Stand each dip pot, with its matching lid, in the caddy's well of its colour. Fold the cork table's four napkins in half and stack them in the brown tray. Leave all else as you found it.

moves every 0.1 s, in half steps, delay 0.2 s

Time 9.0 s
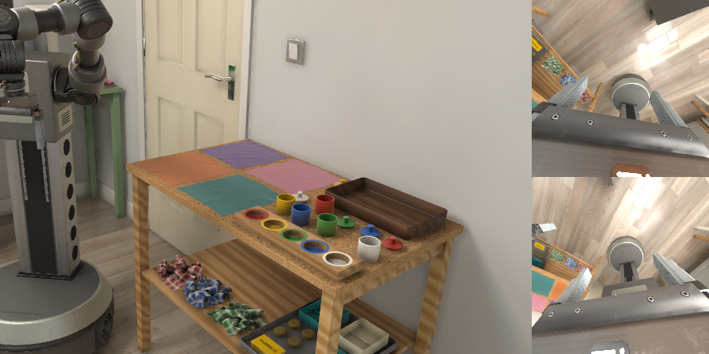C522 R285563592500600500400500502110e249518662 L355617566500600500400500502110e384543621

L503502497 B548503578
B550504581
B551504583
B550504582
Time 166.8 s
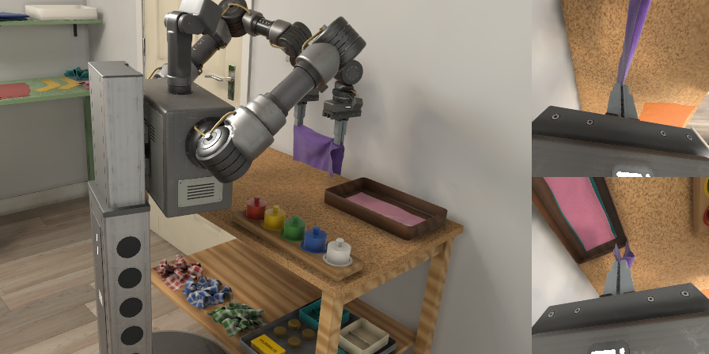C522 R562627635500600499414500448002e544546577 L536627679499600500414499448002e476546706

R498500501 B500500463
R498500504 L497500503 B500500475
B500500488
L497498505
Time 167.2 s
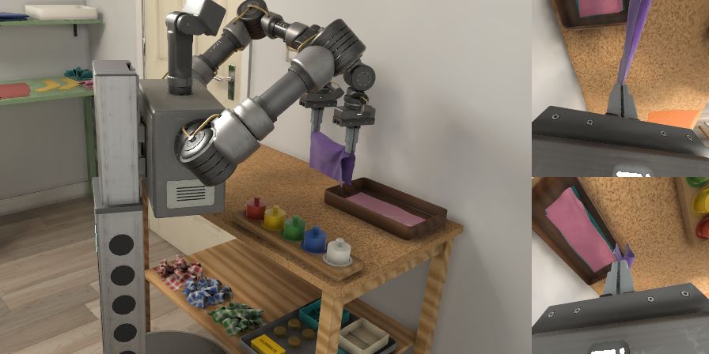C522 R567627618500600499408500460002e541546561 L547627665499600500408499460002e493546699

hold
hold
hold
hold
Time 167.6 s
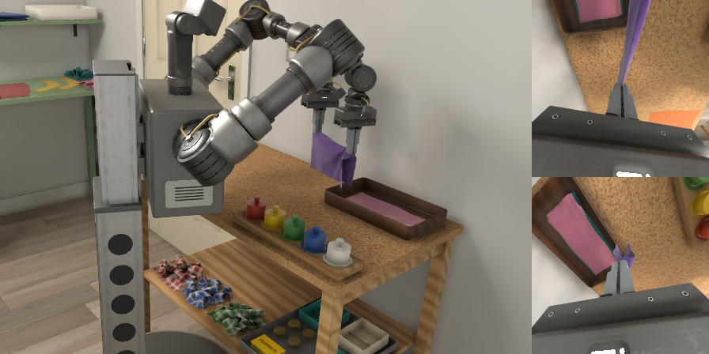C522 R567627617500600499408500461002e541546559 L547626665499600500408499461002e495545698

R500500500
hold
hold
hold
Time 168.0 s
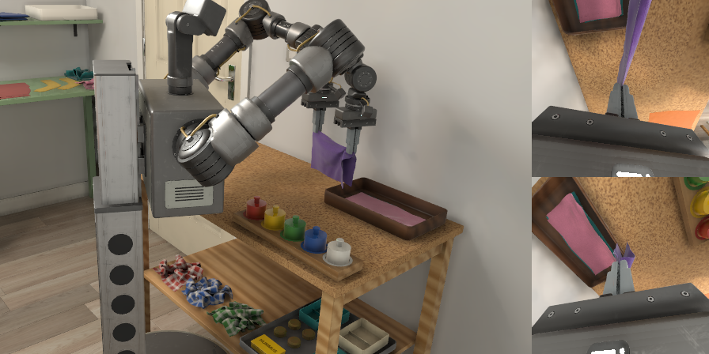C522 R567627617500600499408500461002e541546559 L547627665499600500408499461002e495545698

R509500498502498499500 L507500496502498499500
R522500498502496496500 L515498496502496496500
R532500497503496495500 L522498495503496495500
R534502497503496495500 L526498494505496493500
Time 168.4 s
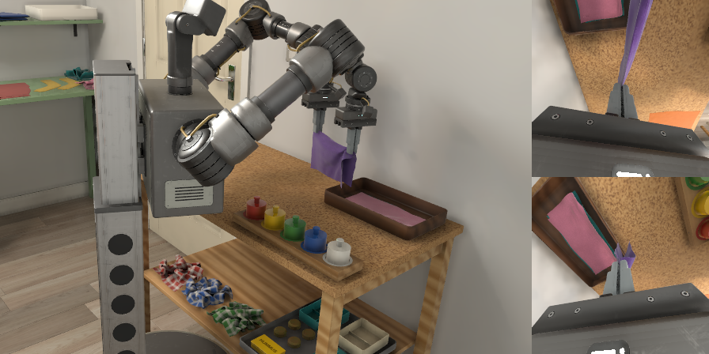C522 R568627617501600500408500460002e541546559 L548627664500600500408500460002e495546697

R539502496505494493500 L529500494505494493500
R544500497505492491500 L533500493505494491500
R551500496507492489500 L539500491505492491500
R557502497507492489500 L542500488507492489500
